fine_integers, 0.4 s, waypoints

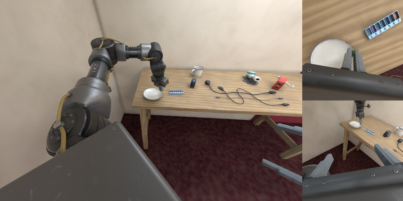R 448 -68 215, 6 92 -38, 93 9 36, 110. L 562 475 55, 31 5 -95, 14 -99 -1, 7. Camera 105 63 494, 49 56 -67, 76 -66 0
44773,-6762,21493,-12792,-18060,-12659,11000,56211,47495,5501,-30665,-2171,-4868,692

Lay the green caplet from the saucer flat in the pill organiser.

44765,-6777,21507,-12783,-18059,-12662,11000,62624,44205,5307,-28861,-8250,-4835,435
